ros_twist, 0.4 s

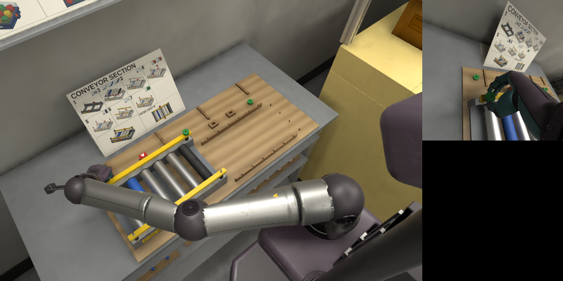R 628 444 135, 0 0 -100, 83 -55 0, 18, tips 12 32 123, 24 65 125, 6 65 125, -10 43 55, -22 42 51. Base. Camera 8 420 1130, 44 -33 -83, -61 -79 -1

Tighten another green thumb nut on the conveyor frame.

twist: {linear: {x: 0.003, y: 0.001, z: 0.000}, angular: {x: 0.00, y: 0.00, z: 0.02}}
gripper: {position: 0.025}
thumb: {thumb_x: -0.036, thumb_y: -0.078, thumb_z: 0.028}
index: {index_x: 0.009, index_y: 0.046, index_z: 0.013}
middle: {middle_x: 0.001, middle_y: 0.040, middle_z: 0.012}
ring: {ring_x: 0.000, ring_y: 0.000, ring_z: 0.000}
little: {little_x: 0.000, little_y: 0.000, little_z: 0.000}
cmd_vel: {linear: {x: 0.000, y: 0.000}, angular: {z: 0.000}}
